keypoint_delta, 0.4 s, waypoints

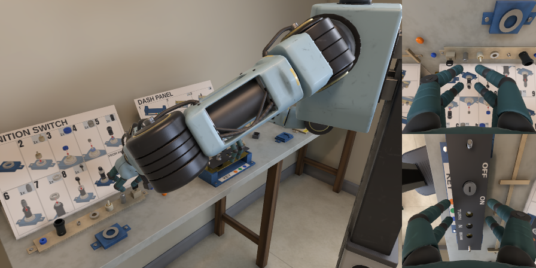R 107 563 980, 0 100 0, -70 0 72, 63, tips 18 -40 131, 19 40 131, -19 40 131, -19 -39 131. L -222 502 711, -37 84 39, -73 0 -68, 19, tips 19 18 131, 19 -18 131, -19 -17 131, -19 18 131. Base. Camera 1454, 0 44 90, 100 -1 0

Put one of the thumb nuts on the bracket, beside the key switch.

R500471500502499497496499504t500500500i500500500m500500500r500499500 L500500500500500500500500500t499500499i500500500m500500500r500500500 B500500500
